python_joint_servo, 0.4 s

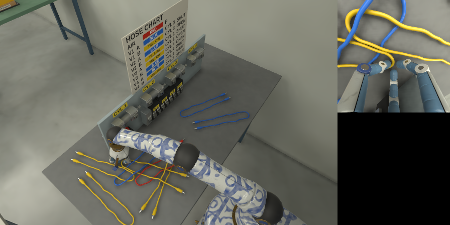R joints -15 60 -5 52 4 63 5, 688 140 15, 8 1 -100, 99 9 8, 15, tips 0 -16 145, 13 8 145, -13 8 145. Torso joints 505. Base. Camera 190 383 1042, 38 -48 -79, -78 -62 0
arm.servo_j([-0.264, 1.044, -0.093, 0.915, 0.076, 1.101, 0.094])
arm.gripper.move(0.015)
arm.move_thumb(0.000, -0.016, 0.145)
arm.move_index(0.013, 0.008, 0.145)
arm.move_middle(-0.013, 0.008, 0.145)
torso.move(0.505)
base.move(0.000, 0.000, 0.000)

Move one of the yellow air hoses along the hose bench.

arm.servo_j([-0.264, 1.046, -0.093, 0.922, 0.076, 1.092, 0.093])
arm.gripper.move(0.018)
arm.move_thumb(0.000, -0.019, 0.147)
arm.move_index(0.016, 0.009, 0.147)
arm.move_middle(-0.015, 0.009, 0.147)
